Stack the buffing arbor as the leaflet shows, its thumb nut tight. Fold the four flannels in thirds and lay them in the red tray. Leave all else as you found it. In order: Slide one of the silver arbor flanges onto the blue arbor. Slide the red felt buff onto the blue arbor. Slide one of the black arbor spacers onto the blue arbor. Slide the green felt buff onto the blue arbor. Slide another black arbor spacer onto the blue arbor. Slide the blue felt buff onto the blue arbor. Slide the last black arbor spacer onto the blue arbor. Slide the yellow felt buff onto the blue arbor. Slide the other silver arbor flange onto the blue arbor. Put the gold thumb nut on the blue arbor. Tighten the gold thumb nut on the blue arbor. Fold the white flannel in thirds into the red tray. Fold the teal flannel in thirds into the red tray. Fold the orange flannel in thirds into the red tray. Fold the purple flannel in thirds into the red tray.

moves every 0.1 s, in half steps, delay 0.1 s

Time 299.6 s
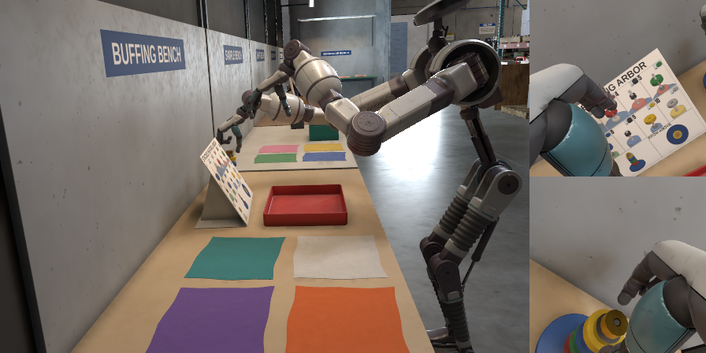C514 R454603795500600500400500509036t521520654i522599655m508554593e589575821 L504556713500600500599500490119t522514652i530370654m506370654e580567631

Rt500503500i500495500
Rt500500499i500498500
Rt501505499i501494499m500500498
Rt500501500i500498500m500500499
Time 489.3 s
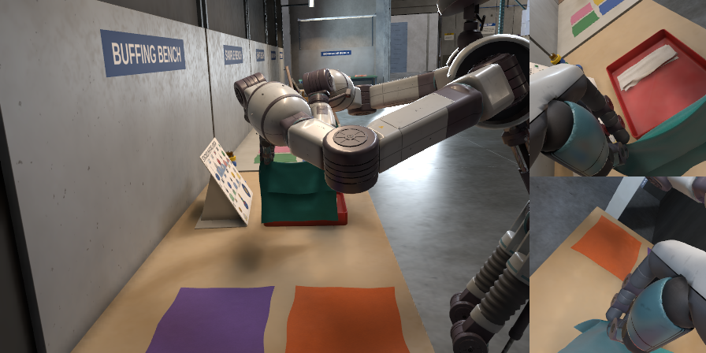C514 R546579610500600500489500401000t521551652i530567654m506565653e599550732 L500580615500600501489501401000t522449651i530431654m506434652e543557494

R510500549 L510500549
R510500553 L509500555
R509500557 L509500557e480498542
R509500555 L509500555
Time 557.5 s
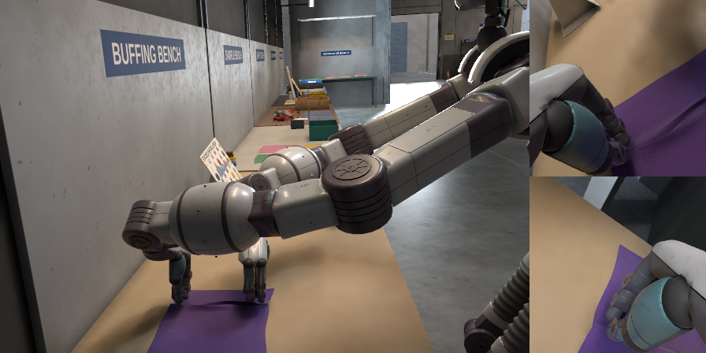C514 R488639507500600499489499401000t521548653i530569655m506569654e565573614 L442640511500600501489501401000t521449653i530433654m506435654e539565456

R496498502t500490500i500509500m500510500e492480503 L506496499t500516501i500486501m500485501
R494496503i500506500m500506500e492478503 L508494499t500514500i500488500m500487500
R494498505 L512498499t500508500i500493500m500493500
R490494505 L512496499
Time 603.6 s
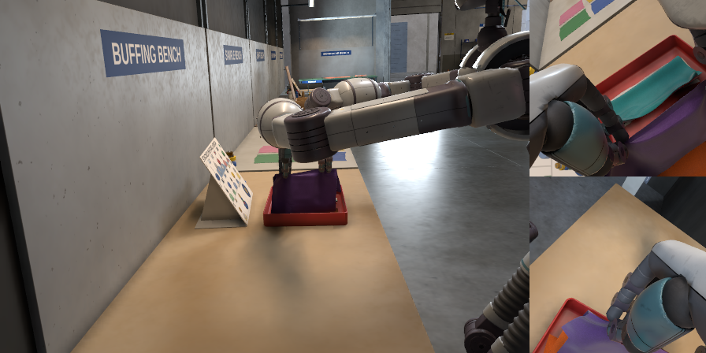C514 R550598662500600500490500401000t522551651i530569654m506567653e655540722 L516604666500600500489500401000t521448652i530430654m506433652e526548528

R500476518 L502478518e500482518
R502478518 L502476518
R502478518 L500476520
R502480520 L502480520
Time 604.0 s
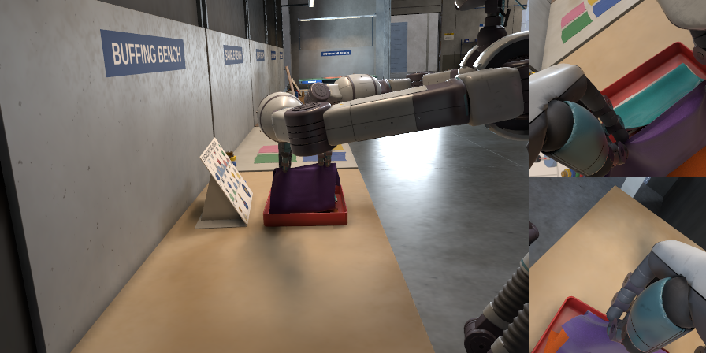C514 R551594665500600500490500401000t522551651i530569654m506567653e655539722 L516599669500600500489500401000t521448652i530430654m506433652e526545531

R500480520 L502480522
R502480520 L500480522
R502480520 L502482524
R502480522e508486503 L504482524
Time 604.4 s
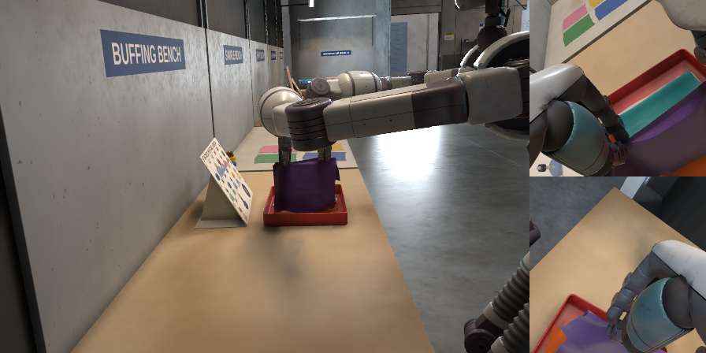C514 R551589670500600500489500401000t522551651i530569654m506567653e657537723 L516595674500600500489500401000t521448652i530430654m506433652e527543537

R502484522 L504486524
R502484524 L502488524
R502490526 L504492528
R504492528 L502494528
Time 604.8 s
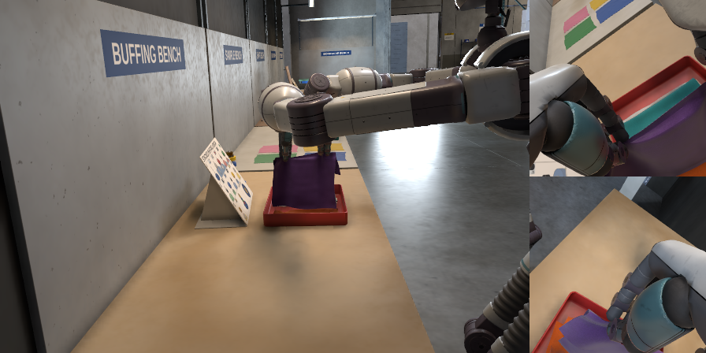C514 R552586675500600500490500401000t522551651i530569654m506567653e658535723 L517592679500600500489500401000t521448652i530430654m506433652e529541543

R504494528 L503496530e510490529
R504496528 L504498528
R502498528 L504500528
R504504526 L504506528
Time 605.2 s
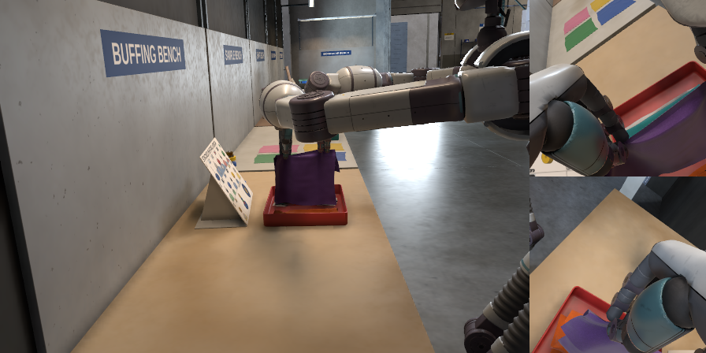C514 R552584681500600500489500401000t522551651i530569654m506567653e660535723 L518591685500600500489500401000t521448652i530430654m506433652e531540549

R504508526 L502510528e510494527
R502512526 L502514524e508490525
R502518520 L501520516e507492517
R501522512 L501522510e505496510
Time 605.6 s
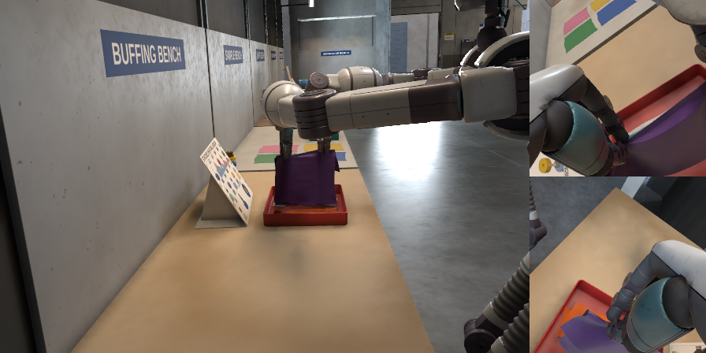C514 R553586686500600500490500401000t522551651i530569654m506567653e661535724 L518594690500600500489500401000t521448652i530430654m506433652e533539554

R502524504 L500526504e504504504
R500522500 L498524500e500510500
R500516498 L498518500e500510498
R500512498 L500512498
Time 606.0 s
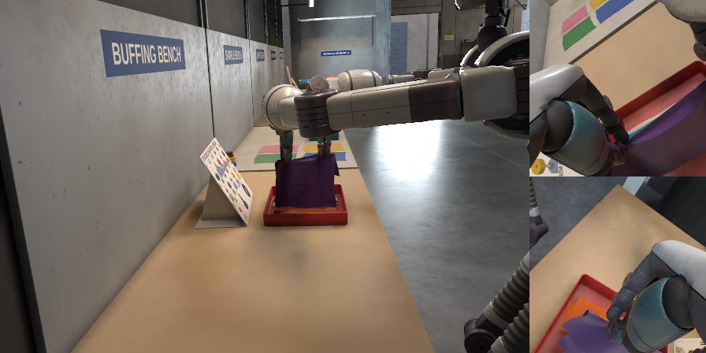C514 R553591687500600500490500401000t522551651i530569654m506567653e661536724 L518598691500600500489500401000t521448652i530430654m506433652e533540555

R500504500 L500504500
hold
L500500500
hold
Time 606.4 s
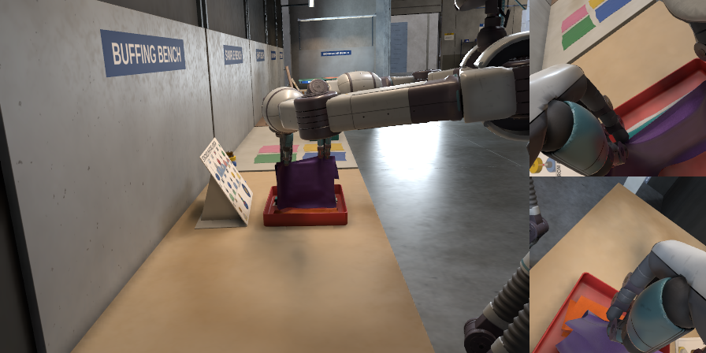C514 R553592687500600500490500401000t522551651i530569654m506567653e661537723 L518600691500600500489500401000t521448652i530430654m506433652e533541555

hold
hold
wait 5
R500500498 L500500498
R501500494 L501502494
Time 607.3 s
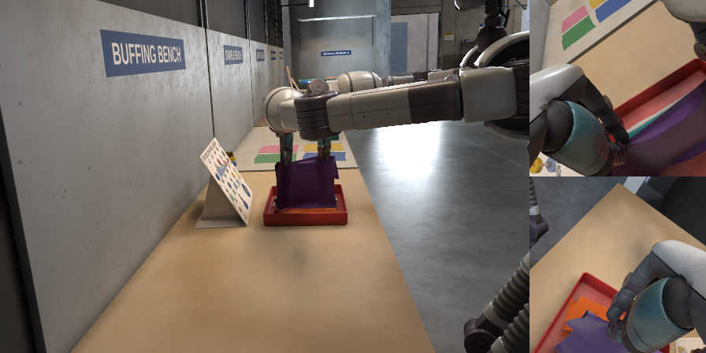C514 R553592687500600500490500401000t522551651i530569654m506567653e661537724 L518600691500600500489500401000t521448652i530430654m506433652e533541555

R501500490 L501502490
R501502488 L501502488
R501502486 L501502486
R501502484 L501502484
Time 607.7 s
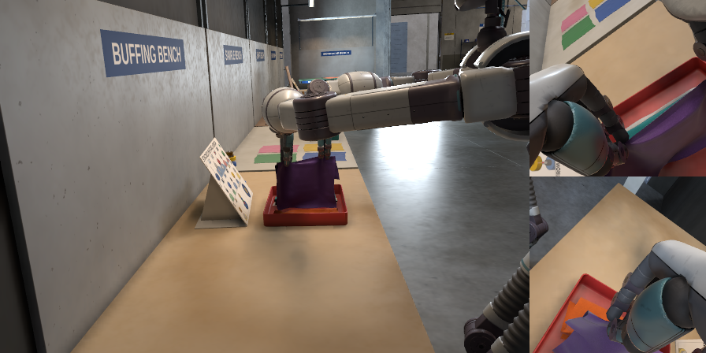C514 R553592685500600500490500401000t522551651i530569654m506567653e661537723 L518600690500600500489500401000t521448652i530430654m506433652e532541553

R501500484 L499502484
R503500484 L500502482
R503502484 L502502482
R504502482e502494500 L502502482
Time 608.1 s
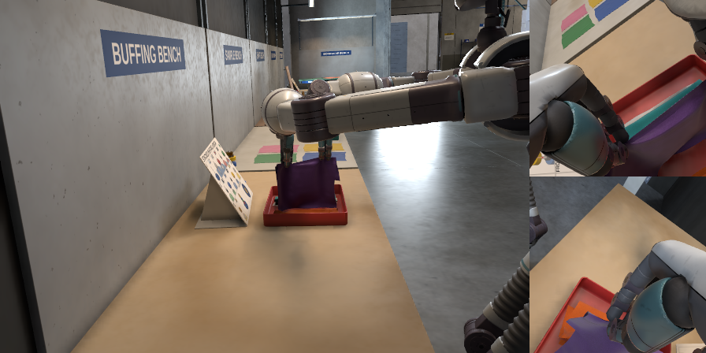C514 R553593682500600500490500401000t522551651i530569654m506567653e661537723 L519600686500600500489500401000t521448652i530430654m506433652e531542548

R502502482 L501502484
R501500484 L501502484
R503504484 L501504484
R503502484 L501502484
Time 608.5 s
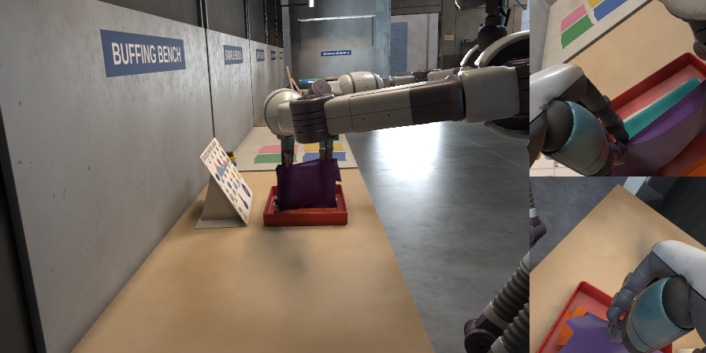C514 R554593678500600500489500401000t522551651i530569654m506567653e661537723 L519601682500600500489500401000t521448652i530430654m506433652e529542544

R501502484 L502502482
R502502482 L502504482
R502502482 L501504484
R501502484 L499502484e493494483
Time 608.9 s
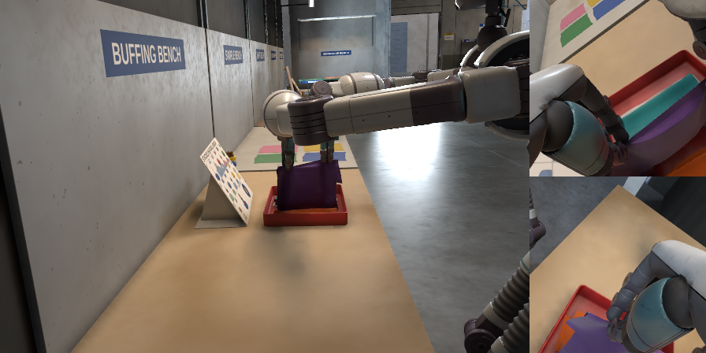C514 R554594674500600500490500401000t522551651i530569654m506567653e661537723 L520601679500600500489500401000t521448652i530430654m506433652e528542541

R499502484 L498504482
R499504484 L497504484
R497506484 L497506484
R497506484 L497504484
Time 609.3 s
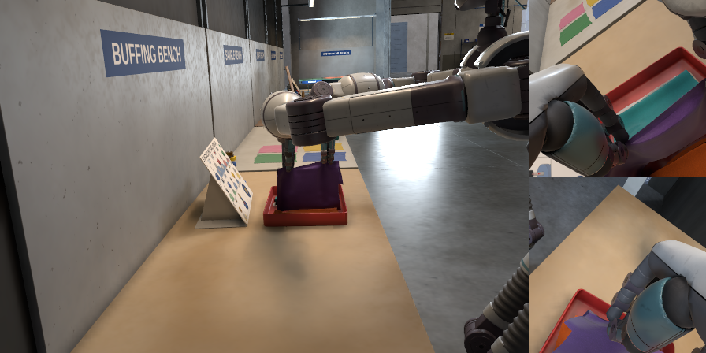C514 R554594672500600500490500401000t522551651i530569654m506567653e660538723 L519602676500600500489500401000t521448652i530430654m506433652e527542538

R497506484 L497506484
R497506486 L495506486
R497506486 L495506486
R497506486 L495506484
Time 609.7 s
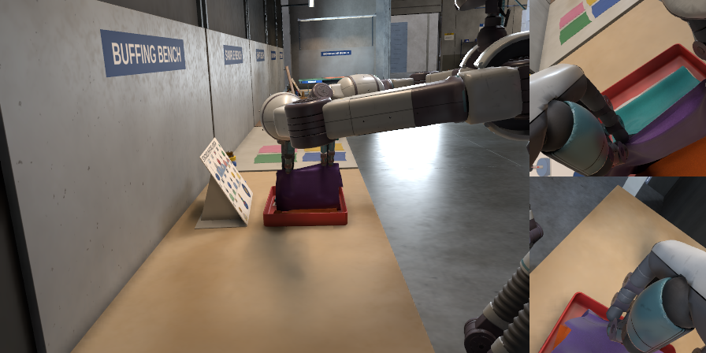C514 R553596668500600500490500401000t522551651i530569654m506567653e658539723 L518603672500600500489500401000t521448652i530430654m506433652e526543534

R495508486 L495508484
R495508486 L495508484
R497506486e494496499 L497506486
R499504488 L497504488
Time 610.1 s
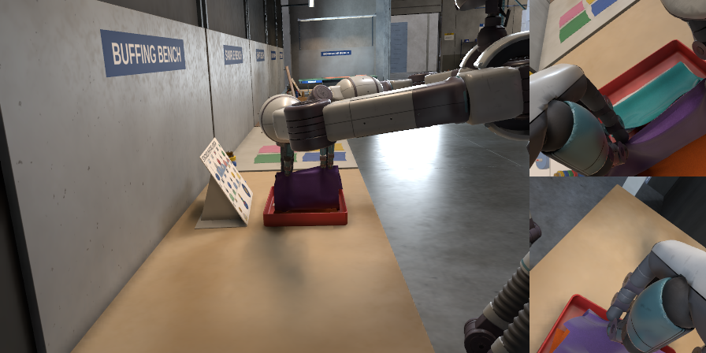C514 R553597665500600500489500401000t522551651i530569654m506567653e657539723 L518604669500600500489500401000t521448652i530430654m506433652e526544531

R499502492 L497504492
R499502494 L499504494
hold
hold
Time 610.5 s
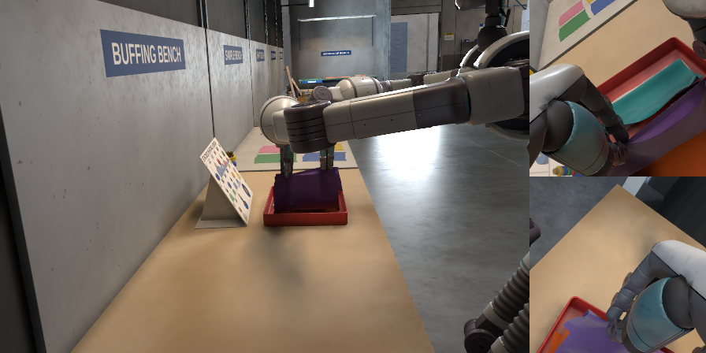C514 R552598663500600500490500401000t522551651i530569654m506567653e656539723 L517605667500600500489500401000t521448652i530430654m506433652e525544529

hold
hold
hold
R500504498 L498502498
